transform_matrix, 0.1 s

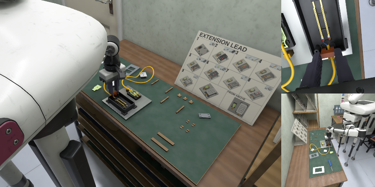R 572 2 77, -1 2 -100, -92 38 1, 23. Base. Camera -12 -348 636, 71 26 -65, 37 -93 2
matrix: -0.382 -0.924 -0.006 0.572 -0.924 0.382 0.019 0.002 -0.015 0.013 -1.000 0.077; gripper: 0.023
base: 0.000 0.000 0.000

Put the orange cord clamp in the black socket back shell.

matrix: -0.383 -0.924 -0.006 0.572 -0.924 0.383 0.018 0.002 -0.015 0.013 -1.000 0.073; gripper: 0.000
